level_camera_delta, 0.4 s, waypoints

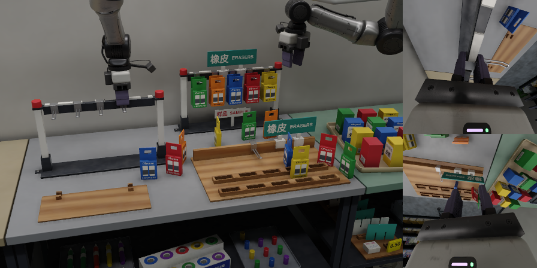R 313 425 1468, -1 100 0, 85 1 53, 36. L -250 505 1313, 0 100 0, 24 0 -97, 19. Base. Camera 1583, 0 43 90, 100 0 0

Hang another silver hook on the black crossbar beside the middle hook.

R500500500 L500501501500500500512 B500500500
